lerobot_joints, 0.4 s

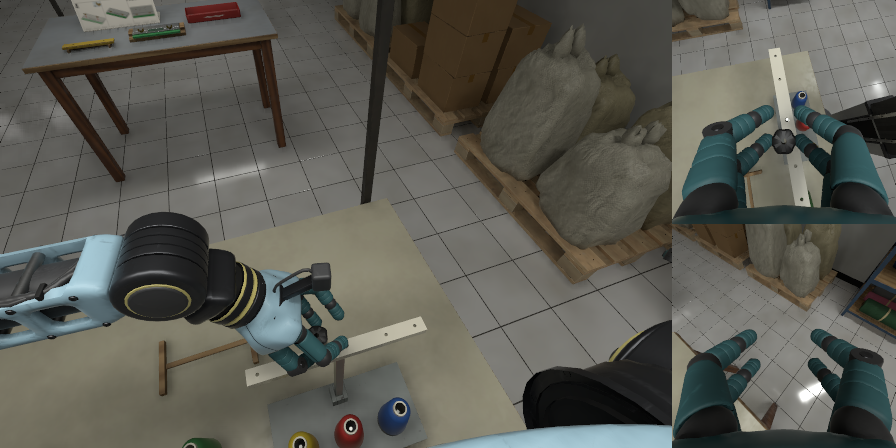R joints -30 6 84 141 42 -85 93, 181 -613 394, 46 -59 -66, -79 -61 0, 55, tips 19 -36 131, 19 36 131, -19 36 131, -19 -36 131. L joints 81 33 -87 130 87 -58 82, 274 -70 373, -14 -56 -82, -97 24 0, 20, tips 18 18 131, 19 -18 131, -19 -20 132, -19 20 132. Torso joints 908. Base. Camera 123 -29 783, 59 -22 -78, -35 -94 0
{"right_j1.pos": -30.3, "right_j2.pos": 6.4, "right_j3.pos": 83.9, "right_j4.pos": 141.3, "right_j5.pos": 42.1, "right_j6.pos": -85.3, "right_j7.pos": 93.2, "right_grip.pos": 50, "right_thumb_x.pos": 18.5, "right_thumb_y.pos": -35.9, "right_thumb_z.pos": 131.3, "right_index_x.pos": 18.6, "right_index_y.pos": 35.6, "right_index_z.pos": 131.2, "right_middle_x.pos": -18.6, "right_middle_y.pos": 35.7, "right_middle_z.pos": 131.1, "right_ring_x.pos": -18.6, "right_ring_y.pos": -35.7, "right_ring_z.pos": 131.0, "left_j1.pos": 81.1, "left_j2.pos": 32.8, "left_j3.pos": -87.4, "left_j4.pos": 130.4, "left_j5.pos": 87.2, "left_j6.pos": -58.1, "left_j7.pos": 82.4, "left_grip.pos": 18, "left_thumb_x.pos": 18.5, "left_thumb_y.pos": 17.8, "left_thumb_z.pos": 131.0, "left_index_x.pos": 18.6, "left_index_y.pos": -18.3, "left_index_z.pos": 130.8, "left_middle_x.pos": -18.6, "left_middle_y.pos": -19.5, "left_middle_z.pos": 131.7, "left_ring_x.pos": -18.6, "left_ring_y.pos": 19.5, "left_ring_z.pos": 131.6, "t1.pos": 908.2, "forward.pos": 0.0, "left.pos": 0.0, "turn_left.pos": 0.0}

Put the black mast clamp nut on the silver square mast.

{"right_j1.pos": -30.3, "right_j2.pos": 6.4, "right_j3.pos": 83.9, "right_j4.pos": 141.3, "right_j5.pos": 42.2, "right_j6.pos": -85.3, "right_j7.pos": 93.1, "right_grip.pos": 50, "right_thumb_x.pos": 18.5, "right_thumb_y.pos": -36.1, "right_thumb_z.pos": 131.3, "right_index_x.pos": 18.6, "right_index_y.pos": 36.0, "right_index_z.pos": 131.2, "right_middle_x.pos": -18.6, "right_middle_y.pos": 35.8, "right_middle_z.pos": 131.1, "right_ring_x.pos": -18.6, "right_ring_y.pos": -36.0, "right_ring_z.pos": 131.1, "left_j1.pos": 80.3, "left_j2.pos": 31.7, "left_j3.pos": -88.6, "left_j4.pos": 130.6, "left_j5.pos": 85.0, "left_j6.pos": -57.0, "left_j7.pos": 83.6, "left_grip.pos": 18, "left_thumb_x.pos": 18.5, "left_thumb_y.pos": 18.6, "left_thumb_z.pos": 131.0, "left_index_x.pos": 18.6, "left_index_y.pos": -18.7, "left_index_z.pos": 131.4, "left_middle_x.pos": -18.6, "left_middle_y.pos": -3.4, "left_middle_z.pos": 125.3, "left_ring_x.pos": -18.6, "left_ring_y.pos": 3.6, "left_ring_z.pos": 125.6, "t1.pos": 908.2, "forward.pos": 0.0, "left.pos": 0.0, "turn_left.pos": 0.0}
